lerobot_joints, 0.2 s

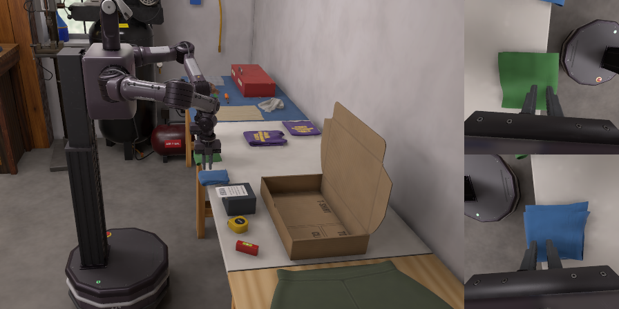R joints 98 41 -118 108 -66 -2 64, 438 -180 59, 0 0 -100, 100 2 0, 15. L joints 95 16 -114 98 -67 1 83, 433 32 59, 1 0 -100, -100 -2 -1, 15. Torso joints 737. Base. Camera 262 -1790 902, 16 89 -43, 99 -15 4
{"right_j1.pos": 97.8, "right_j2.pos": 41.0, "right_j3.pos": -118.3, "right_j4.pos": 107.5, "right_j5.pos": -66.0, "right_j6.pos": -1.5, "right_j7.pos": 63.7, "right_grip.pos": 14, "left_j1.pos": 94.9, "left_j2.pos": 15.7, "left_j3.pos": -113.8, "left_j4.pos": 98.0, "left_j5.pos": -67.0, "left_j6.pos": 1.0, "left_j7.pos": 82.6, "left_grip.pos": 14, "t1.pos": 737.3, "forward.pos": 0.0, "left.pos": 0.0, "turn_left.pos": 0.0}

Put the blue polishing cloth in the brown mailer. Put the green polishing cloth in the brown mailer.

{"right_j1.pos": 97.6, "right_j2.pos": 38.9, "right_j3.pos": -117.4, "right_j4.pos": 107.2, "right_j5.pos": -66.6, "right_j6.pos": -1.2, "right_j7.pos": 65.6, "right_grip.pos": 14, "left_j1.pos": 96.5, "left_j2.pos": 17.7, "left_j3.pos": -115.3, "left_j4.pos": 99.7, "left_j5.pos": -66.0, "left_j6.pos": 1.8, "left_j7.pos": 81.6, "left_grip.pos": 14, "t1.pos": 734.3, "forward.pos": 0.2, "left.pos": -13.4, "turn_left.pos": 0.2}
